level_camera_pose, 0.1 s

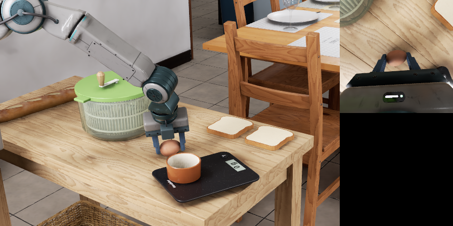R -38 666 1351, 5 93 37, 100 -7 5, 55. Camera 689, -2 39 92, 100 6 0
R491666588505593537600493505055

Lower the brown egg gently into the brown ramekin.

R491667588505593537600493505085
